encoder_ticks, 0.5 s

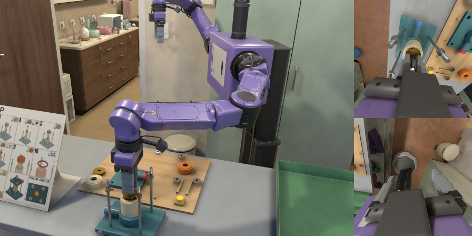R joints 160 56 57 116 89 125 -171, 360 -225 399, 0 0 -100, 0 -100 0, 94. L joints 70 66 117 63 -63 -115 12, 538 563 137, 0 1 -100, -36 -93 -1, 18. Torso joints 795. Base. Camera 552 1303 676, -17 -90 -41, -98 18 3
3866,2685,2696,3372,3066,3473,106,94,2850,2800,3377,2763,1333,734,2179,18,795,0,0,2048

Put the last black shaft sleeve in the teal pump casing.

3866,2685,2696,3372,3066,3473,106,94,2845,2800,3374,2761,1328,747,2171,58,795,0,0,2048
